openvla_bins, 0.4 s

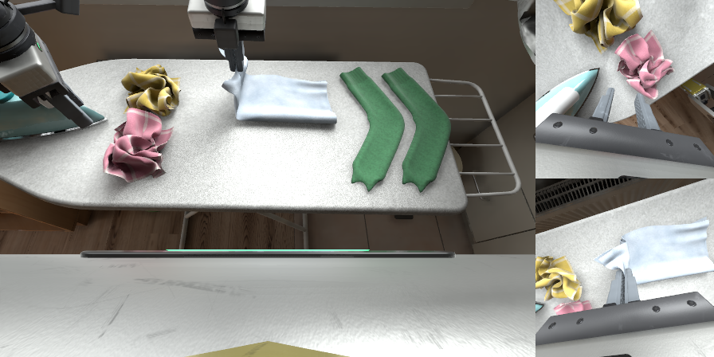R -59 -218 484, 0 32 95, 100 5 -2, 3. L -309 -111 415, 1 41 91, 57 75 -34, 37. Base. Head 0 66. Camera 1325, 0 -41 -91

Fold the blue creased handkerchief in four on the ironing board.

151 127 122 124 117 133 0 128 128 128 128 128 128 85 128 128 128 128 128
